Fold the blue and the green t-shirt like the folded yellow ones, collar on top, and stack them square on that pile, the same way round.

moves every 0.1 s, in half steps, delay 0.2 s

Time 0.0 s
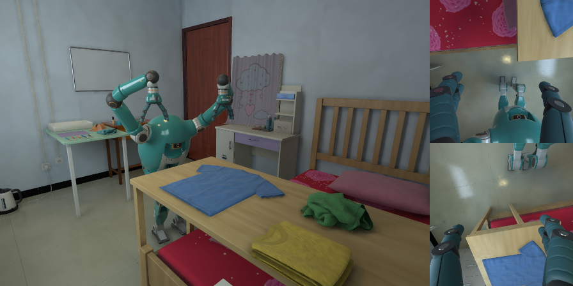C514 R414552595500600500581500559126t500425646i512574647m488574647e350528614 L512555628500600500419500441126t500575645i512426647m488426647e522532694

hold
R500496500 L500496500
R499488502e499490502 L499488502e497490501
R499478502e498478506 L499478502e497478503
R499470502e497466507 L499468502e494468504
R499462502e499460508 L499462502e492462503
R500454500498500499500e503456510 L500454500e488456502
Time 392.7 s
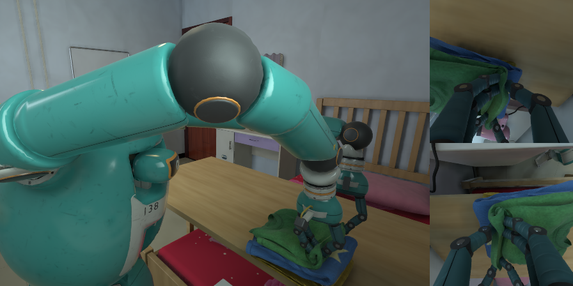C514 R558590366515598515429500571004t500486646i512508647m488506647e500500312 L581590385488598483581500442003t500512646i512491646m488493647e535529449

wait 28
R503500497498500499500t500509496i500495498m500494497 L503500499499498497500t500492496i500504499m500506497
R504498495497502497500t500496499i500508500m500509500 L504498495497498497500t500505499i500491501m500492499
R504496495495502496500t500483499i500522500m500522500 L507498494497500497500t500518500i500479501m500478500
R507496494495500496500t500480500i500524500m500523500 L507498494497500497500t500522500i500476500m500477499
R507498494495500496500t500481499i500522499m500523499 L504498495496500494500t500519500i500480500m500478499
R507498494t500491500i500511500m500513499 L504498495496498494500t500510500i500489500m500488500
R504498495497500497500 L504496495497498497500i500496500m500494500
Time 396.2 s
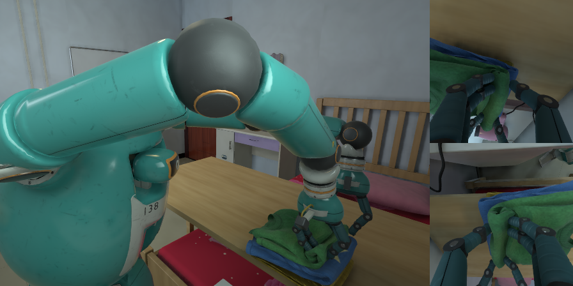C514 R560589365518598512430504571032t500474646i512523647m488522647e500499313 L582590384491598481582496442032t500526646i512476647m488478647e535529449

R504498495495500496500m500502500 L504496495497500497500e501492503
R505496493495502496500 L505498493498500495500
R507496494495502496500 L506498496495500496500
R507496494497500497500 L504498495495500496500
R506498496497500497500 L504498495497498497500
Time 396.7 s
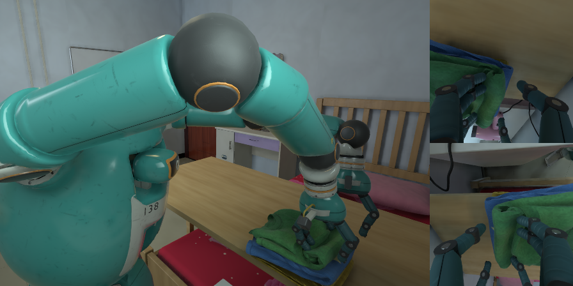C514 R561589364521597508431509572053t500464646i512534647m488534646e500498314 L584589383496597478582491443052t500535646i512466647m488466647e535528451

R505498493495502496500 L505498493498498495500
R505498493495502496500 L505496493498500495500
R506496496495500496500 L506496496497500497500
R506496496497500497500 L506498496495500496500
R504498495497500497500 L506498496496500494500
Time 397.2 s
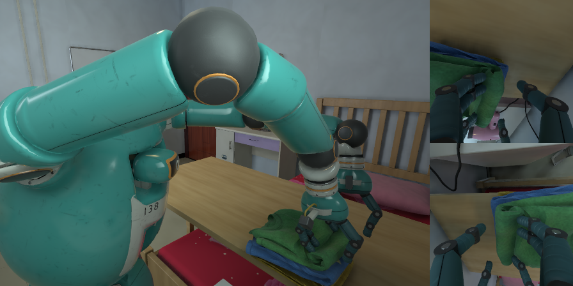C514 R563588362525597504432514572053t500464646i512534647m488534647e500496315 L585589381500597475582486444052t500536646i512466647m488466647e535528452

R505498493495500496500 L504498495498498495500
R506498496495500496500 L505496493497498497500
R504498495497502497500 L504498495497500497500
R503498497 L503500497
hold
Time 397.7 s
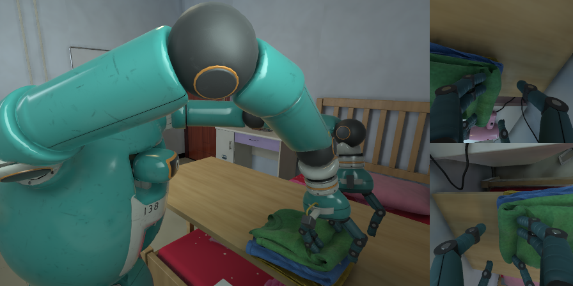C514 R565587360528596500432520571053t500464646i512534647m488534647e500495317 L587588380504596472581481445052t500536646i512466647m488466647e535528453

R500500500
hold
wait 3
R501496498 L498496499
R501492498 L499490497
R502490496498498499500 L502488496
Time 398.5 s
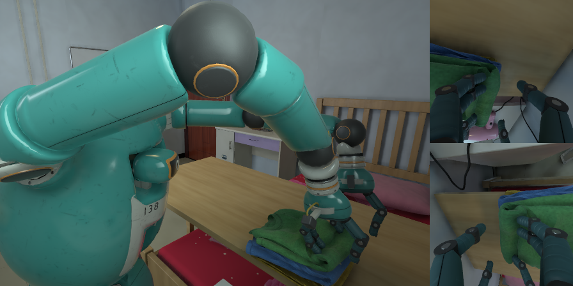C514 R565587360529596500433520572053t500464646i512534647m488534647e499495317 L587588380505596471581480445052t500536646i512466647m488466647e535528453

R500490496 L500490496
R500492494 L500492496
R503494493e496494498 L502494494
R504500491e498496499 L503498493
R506502491 L504502491
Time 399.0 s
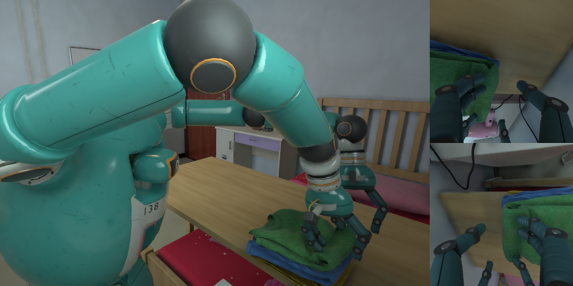C514 R565584359529596499433521571053t500464646i512534647m488534647e499494316 L587585378505596471581480445052t500536646i512466647m488466647e535527452

R506506490 L506506491
R506504491 L506504491
R502506496 L504506495
R501508498 L503510499
R500510500 L500510500
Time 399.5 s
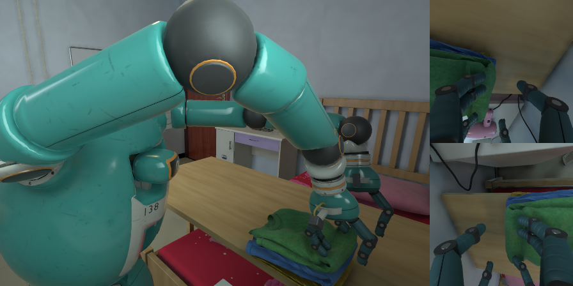C514 R566585356529596499433521571053t500464646i512534647m488534647e499494315 L588586376505596471581480445052t500536646i512466647m488466647e535528449

R502512501 L500512500
R500512500 L500512500
R500512500 L500512500
R500512500 L500512500
R500512500 L500512500
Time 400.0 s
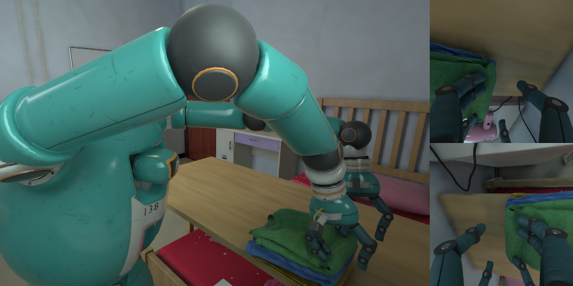C514 R567588356529596499433521571053t500464646i512534647m488534647e499496315 L589589376505596471581480445052t500536646i512466647m488466647e535529449

R498512499 L500512500
R500512500 L500512500
R500512500 L500512500
R500512500 L500512500
R500512500 L500512500
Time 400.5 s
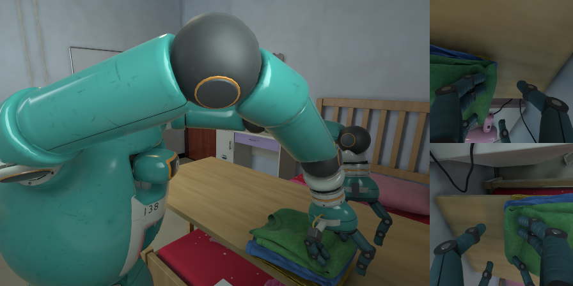C514 R567591356529596499433521571053t500464646i512534647m488534647e500497316 L589592376505596471581480445052t500536646i512466647m488466647e535531448

R500512500 L500512500
R500512500 L500512500
R500512500 L500512500
R500500500i500501500 L500500500
Li500498501
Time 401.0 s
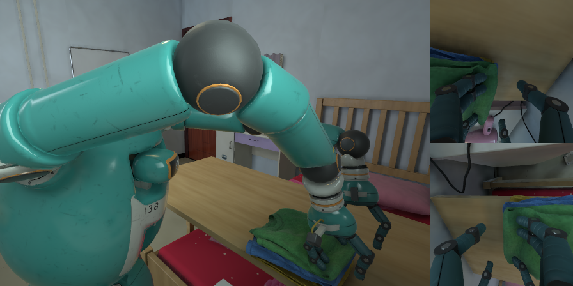C514 R567594357529596499433521571052t500464646i512533646m488534647e501499316 L588594376505596471581480445052t500536646i512467646m488466647e535532448

Ri500502500
Ri500502500 Lm500499500
hold
Ri500503501
hold
hold
Li500498500
Ri500503501
hold
hold
Li500498501
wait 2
Ri500503501
R501498498 L502500501
R501484498 L500486500
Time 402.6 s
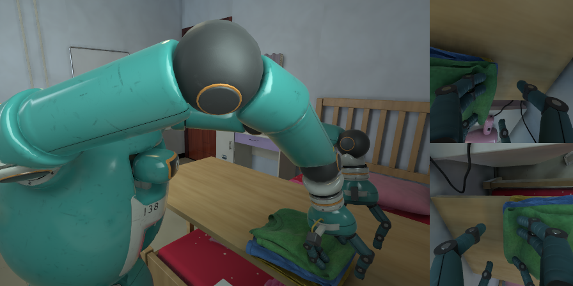C514 R567593357529596499433521571052t500464646i512534646m488534647e501499316 L588594376505596471581480445053t500536646i512466647m488466647e535532448

R500470500 L500470500
R500460500 L500458500i500499500
R500456500i500501500 L500456500
R502456501i500498499 L500456500i500501499
R500460500e490478498 L500458500
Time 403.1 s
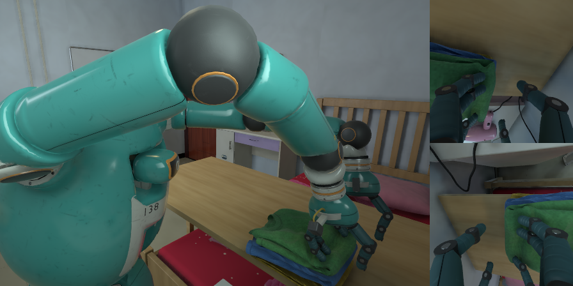C514 R566588356529596499433521571054t500464646i512536647m488534647e499496314 L589588376505596471581480445053t500536646i512465647m488466647e535530449

R500462500500498500500e486476497 L501462503501496498500
R494466498500496500500e488480493 L501466507501490498500
R486468497500496500500 L502468516501486498500
R475472492500494500500 L503472529501484498500
R466472488502494501500 L508470544502484496500
